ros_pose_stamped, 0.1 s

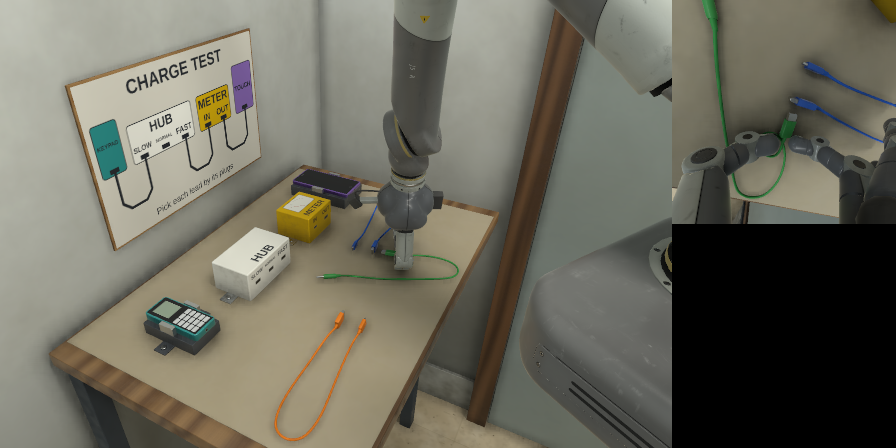R 570 -28 10, 15 -9 -98, 83 -53 17, 10, tips 0 -18 158, 30 124 157, 0 16 160, -30 124 157. Base. Camera -57 481 591, 73 -42 -54, -51 -86 0
pose: {position: {x: 0.5701, y: -0.0278, z: 0.0100}, orientation: {x: 0.873, y: 0.480, z: 0.041, w: 0.076}}
gripper: {position: 0.0101}
thumb: {thumb_x: 0.0000, thumb_y: -0.0179, thumb_z: 0.1578}
index: {index_x: 0.0303, index_y: 0.1240, index_z: 0.1570}
middle: {middle_x: 0.0000, middle_y: 0.0155, middle_z: 0.1605}
ring: {ring_x: -0.0303, ring_y: 0.1244, ring_z: 0.1571}
base: {forward: 0.0000, left: 0.0000, turn_left: 0.000}

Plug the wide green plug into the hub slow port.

pose: {position: {x: 0.5718, y: -0.0287, z: 0.0058}, orientation: {x: 0.873, y: 0.480, z: 0.041, w: 0.076}}
gripper: {position: 0.0121}
thumb: {thumb_x: 0.0000, thumb_y: -0.0172, thumb_z: 0.1579}
index: {index_x: 0.0303, index_y: 0.1244, index_z: 0.1567}
middle: {middle_x: 0.0000, middle_y: 0.0174, middle_z: 0.1623}
ring: {ring_x: -0.0303, ring_y: 0.1248, ring_z: 0.1568}
base: {forward: 0.0002, left: 0.0000, turn_left: 0.000}
